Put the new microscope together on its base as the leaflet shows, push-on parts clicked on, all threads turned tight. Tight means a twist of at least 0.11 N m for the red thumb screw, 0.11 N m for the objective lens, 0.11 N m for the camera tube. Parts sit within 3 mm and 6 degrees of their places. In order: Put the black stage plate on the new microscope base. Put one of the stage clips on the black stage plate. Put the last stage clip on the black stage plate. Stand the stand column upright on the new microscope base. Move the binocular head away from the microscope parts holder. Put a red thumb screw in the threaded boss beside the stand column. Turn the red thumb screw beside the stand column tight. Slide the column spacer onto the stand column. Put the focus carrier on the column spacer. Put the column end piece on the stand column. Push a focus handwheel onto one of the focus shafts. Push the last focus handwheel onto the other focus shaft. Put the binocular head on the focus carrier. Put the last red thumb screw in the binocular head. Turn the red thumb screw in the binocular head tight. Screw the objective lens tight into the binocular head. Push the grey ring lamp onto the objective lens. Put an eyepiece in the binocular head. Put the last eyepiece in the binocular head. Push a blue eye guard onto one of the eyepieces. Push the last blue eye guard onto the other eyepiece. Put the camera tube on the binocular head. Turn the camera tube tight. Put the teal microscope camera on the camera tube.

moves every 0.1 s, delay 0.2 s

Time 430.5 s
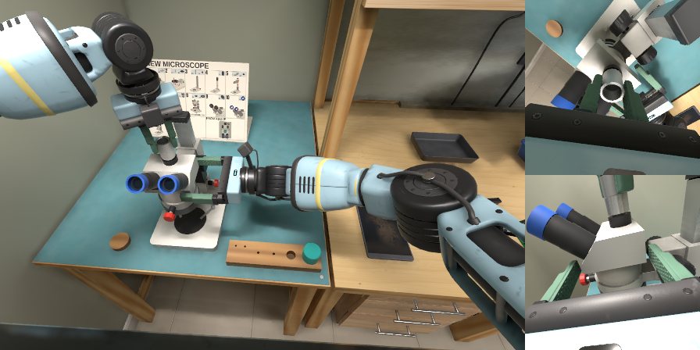C547 R454604352400501505505495600102e558567303 L444587356499600502589500546031e390537301 E503547

R500500500500500500497
hold
R500500500500500500497
hold
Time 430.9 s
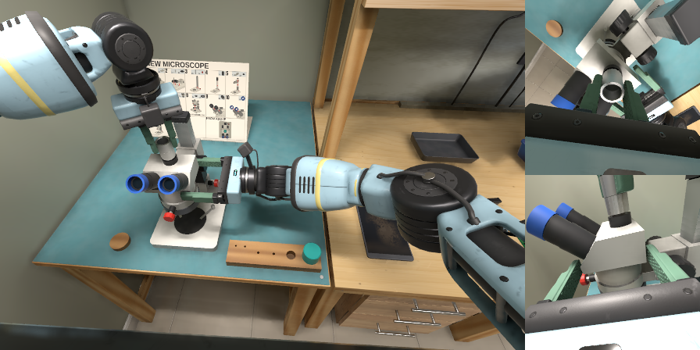C547 R454604352400501505505495600095e558567303 L444587356499600502589500546031e390537301 E503547

R500500501500500500497
hold
R500500500500500500497
hold
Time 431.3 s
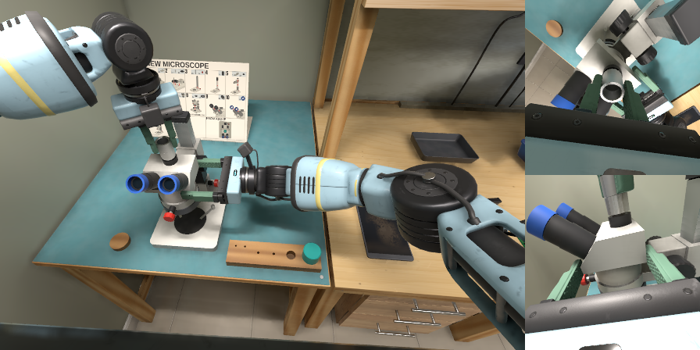C547 R454604352400501505505495600089e558567303 L444587356499600502589500546031e390537301 E503547

R500500500500500500497
hold
hold
R500500500500500500509
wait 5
L501502500500504500500
L501501500500521501500
L501501500500539501500
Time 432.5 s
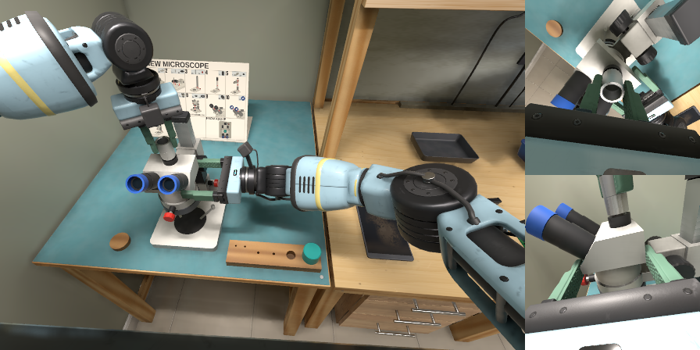C547 R454604352400501505505495600086e558567303 L444587356499600502590500545031e390537301 E503547

L501501500500548502500
L500501500500550502500e500499499
L500501500500550502500
L500501500500549502500
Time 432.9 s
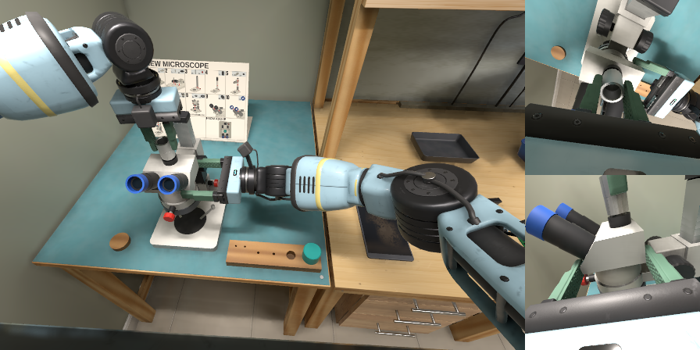C547 R454604352400501505505495600086e558567303 L445587356499600502599501490031e391538301 E503547

L500501500500550502500e499499500
L500501500500550502500
L499501500500549502500
L499501500500549502500
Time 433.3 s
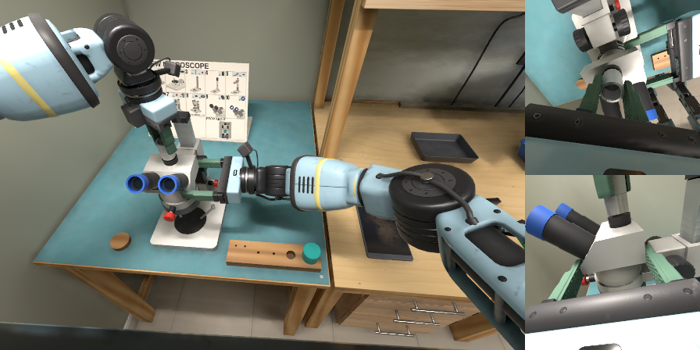C547 R454604352400501505505495600086e558567303 L445587356499600502558503419031e390538301 E503547

L499501501500550502500e500499499
L499501501500550502500
L499501501500550502500
L499501501501549502500
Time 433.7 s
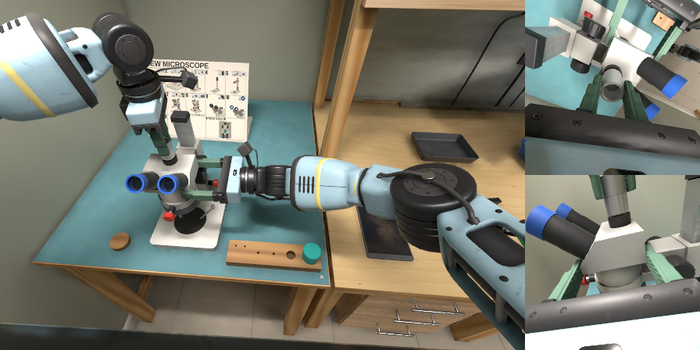C547 R454604352400501505505495600086e558567303 L445587356499600502497502400031e390538301 E503547

L499501501501549502500e499498500
L499501502500549502500
L500501502501549502500
L500501502501549502500
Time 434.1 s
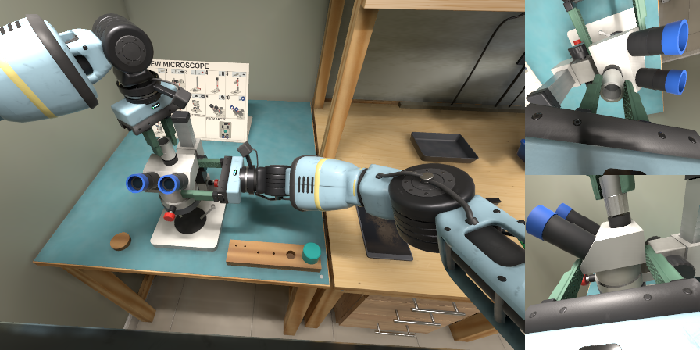C547 R454604352400501505505495600086e558567303 L445587356500600502430501429031e390538301 E503547

L500501502501550502500e500499500
L500501502501550502500
L500501502501550502500
L500501502501547502500
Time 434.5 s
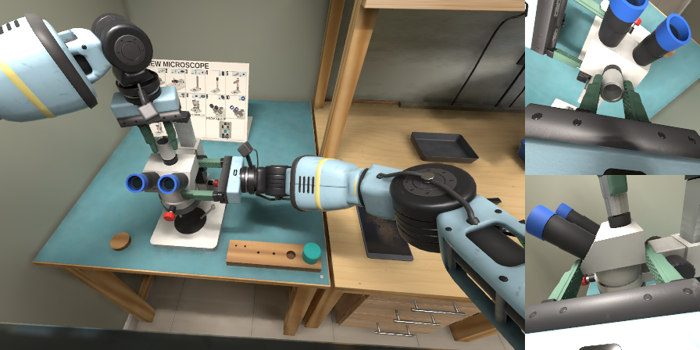C547 R454604352400501505505495600086e558567303 L445587355500600502400500495031e390538300 E503547

L501501502501529501500
Le500497500
hold
L501501502500500500500
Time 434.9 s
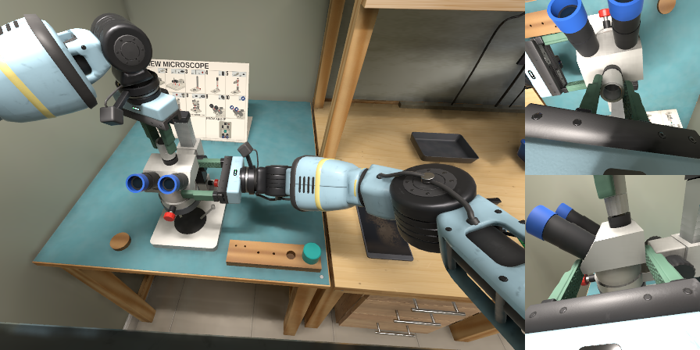C547 R454604352400501505505495600086e558567303 L444587355500600502412499547031e390538300 E503547

hold
hold
L501499501
L501496500
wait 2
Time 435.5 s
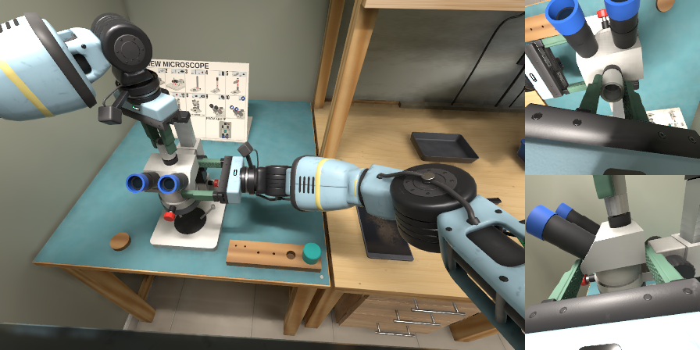C547 R454604352400501505505495600086e559567303 L444587355500600502412499548031e390538300 E503547

L501496500501500500511
hold
hold
hold
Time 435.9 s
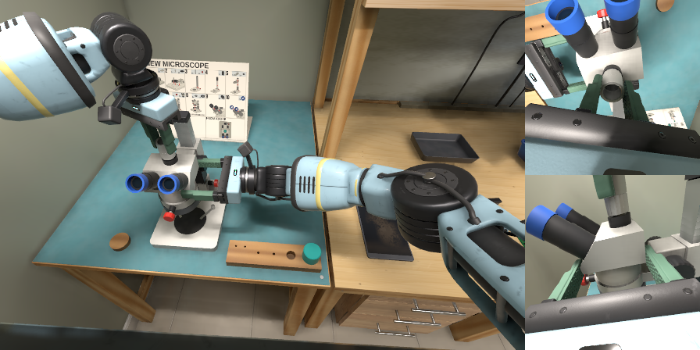C547 R454604352400501505505495600086e558567303 L445586355500600503412498548042e390537300 E503547

L500503500
L500505501
L500506501500488500500
L500503500500467499500
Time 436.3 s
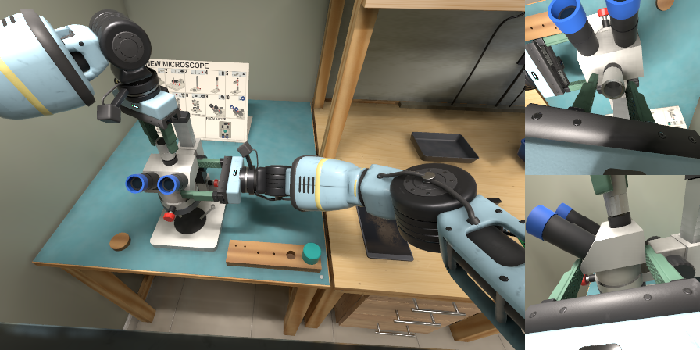C547 R454604352400501505505495600086e558567303 L445586355500600503412498548042e390538300 E503547

L501500500500453498500
L500500500500449498500e500498500
L500500500500448498500
L500500500500447498500
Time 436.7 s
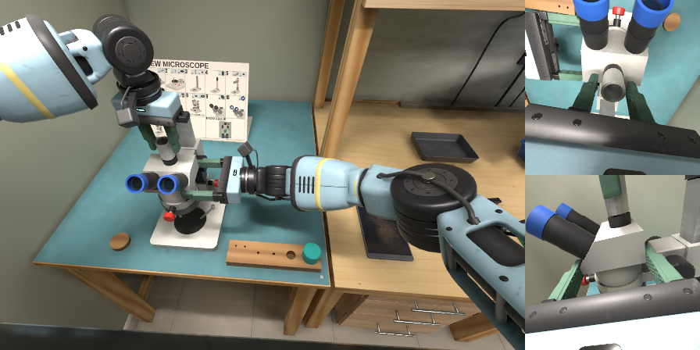C547 R454604352400501505505495600086e558567303 L445587355499600503400499498042e390538300 E503547

L500500500500447498500e500499500
L500500500500448498500
L500500500500449498500
L500501500500448498500e500499500
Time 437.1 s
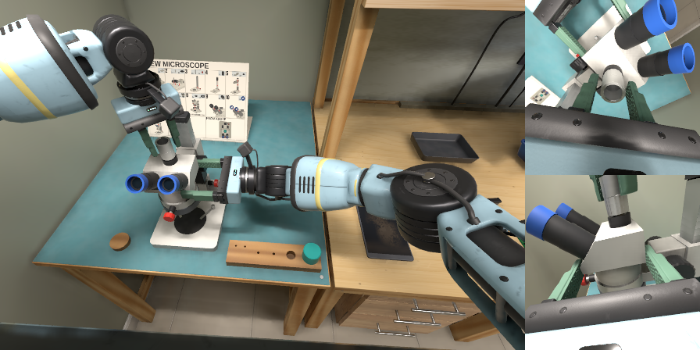C547 R454604352400501505505495600086e558567303 L445587355499600503438502421042e390538300 E503547

L500500500500447498500
L500499500500448498500
L500500500500448498500
L500500500500447498500e500499500
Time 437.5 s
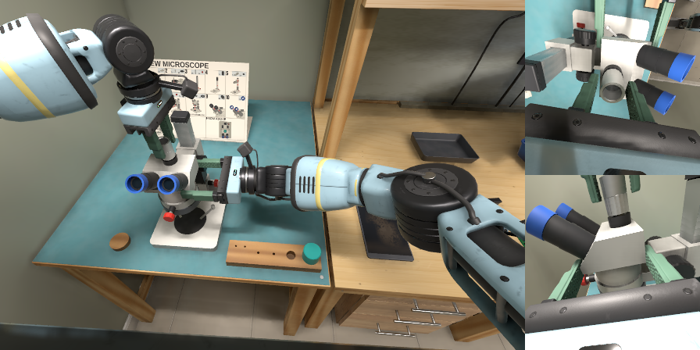C547 R454604352400501505505495600086e558567303 L445587355499600503503503400042e390538300 E503547

L500500500500448498500
L500500500500448498500
L500501500500448498500e500499499
L500500500500447498500
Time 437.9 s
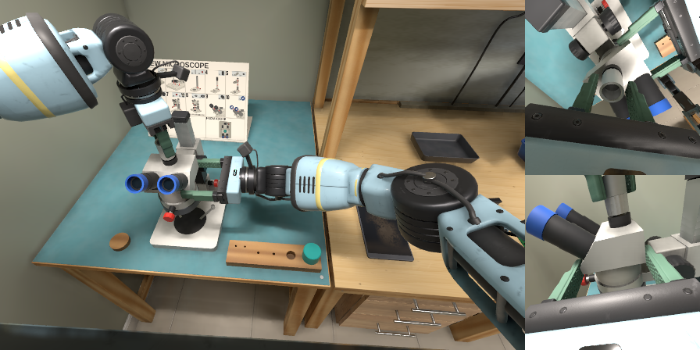C547 R454604352400501505505495600086e559567303 L445587355499600503572503431042e390538300 E503547

L500499500500448498500
L500501500500448498500e500500500
L500500500500448498500
L500500500500448498500
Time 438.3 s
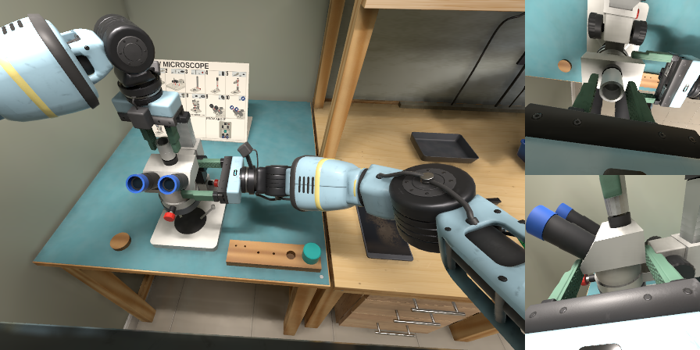C547 R454604352400501505505495600086e558567303 L445588356499600502600501503042e390538301 E503547

L500500500500448498500e499499500
L500500500500448498500
L500500500500448498500
L500500500500448498500e499499499
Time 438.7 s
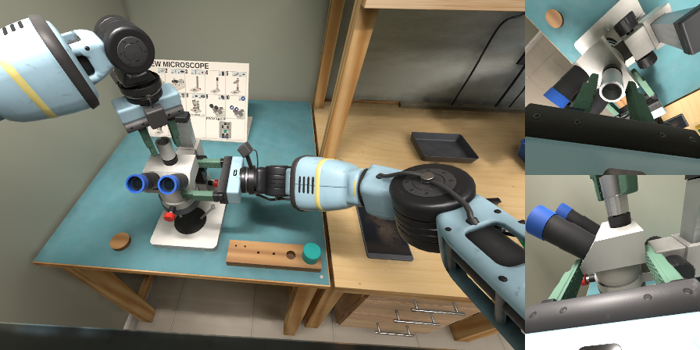C547 R454604352400501505505495600086e558567303 L445587355499600502568499573042e390538301 E503547

L500500500500448498500
L500499500501448498500
L500500500500460499500
L500501500500480499500
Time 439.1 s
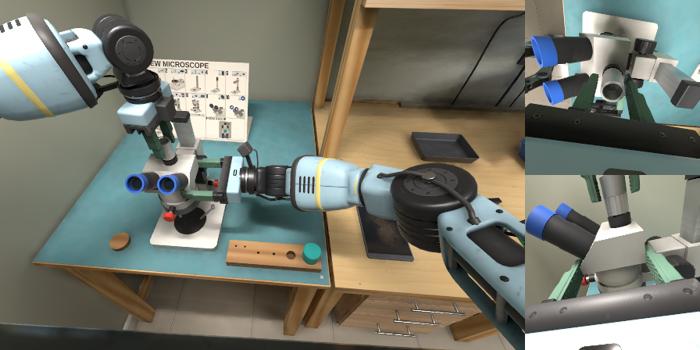C547 R454604352400501505505495600086e558567303 L445587355500600502497498600042e390538300 E503547

hold
L500500500
hold
L501499500500500500484
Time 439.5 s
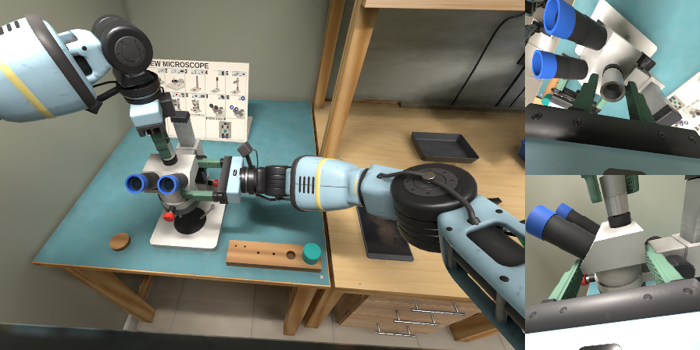C547 R454604352400501505505495600086e558567303 L445587355500600502470498595042e390538300 E503547

hold
L500500500
hold
L500500500500512501500e501497500
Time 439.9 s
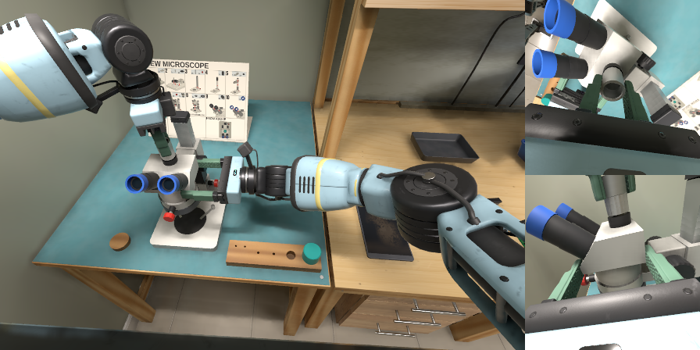C547 R454604352400501505505495600086e558567303 L445587355500600502470498595031e390538300 E503547

L500500500500533502500
L500500500500547502500
L500500500500551502500e500499500
L500500500500552502500
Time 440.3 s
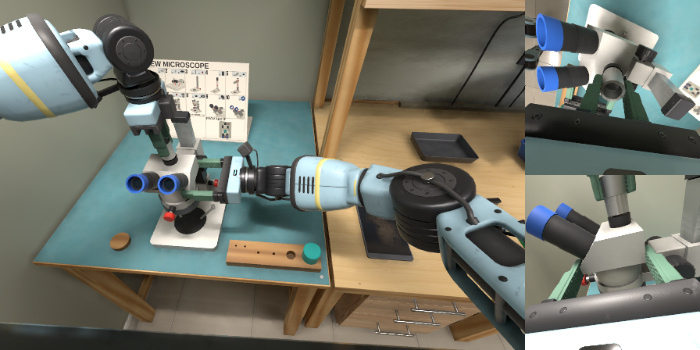C547 R454604352400501505505495600086e558567303 L445588356500600502511498599031e390538301 E503547

L500500500500552502500
L500500500500553502500
L500500501500552502500e500498500
L500500501500552502500
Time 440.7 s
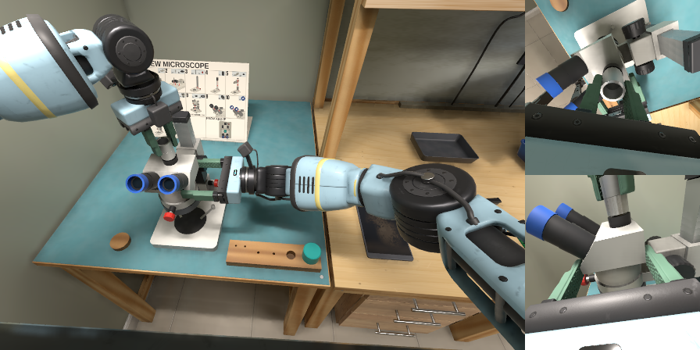C547 R454604352400501505505495600086e558567303 L445587355499600502584499554031e390539301 E503547

L500500501500552502500
L500500501500552502500
L501500501500552502500e501498500
L501500501501552502500
